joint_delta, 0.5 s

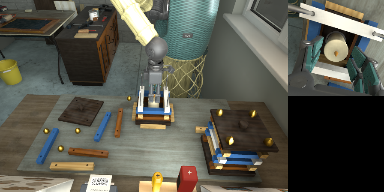R joints 137 30 31 120 -63 -49 -36, 633 -169 965, 0 0 -100, 100 6 0, 64. Torso joints 642. Base. Camera 1261 -151 1514, -74 -8 -67, -11 99 0

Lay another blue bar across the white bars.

R576517507480583427567475 B500500500
